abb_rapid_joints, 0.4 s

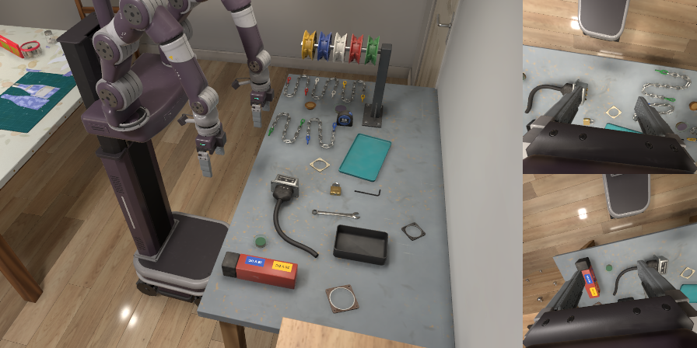R joints 7 14 20 124 0 21 -7, 343 -222 323, 0 0 -100, 0 100 0, 94. L joints -11 28 26 108 0 18 11, 390 127 256, 0 0 -100, 0 100 0, 94. Torso joints 847. Base. Camera 796 -1103 1204, -23 68 -69, 96 29 -4
T_ROB_R: MoveAbsJ [7.0,14.5,20.3,124.0,0.0,21.3,-7.0], vmax, fine, tool0;
T_ROB_R: g_MoveTo 94.0;
T_ROB_L: MoveAbsJ [-10.9,28.0,26.2,107.9,0.0,17.9,10.9], vmax, fine, tool0;
T_ROB_L: g_MoveTo 94.0;
Set_torso [846.9];
Set_base [0.0,0.0,0.0];

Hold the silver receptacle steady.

T_ROB_R: MoveAbsJ [6.9,14.3,20.3,124.2,0.0,21.3,-6.9], vmax, fine, tool0;
T_ROB_L: MoveAbsJ [-10.8,27.8,26.3,108.1,0.0,17.8,10.8], vmax, fine, tool0;
Set_base [78.7,-33.7,0.3];
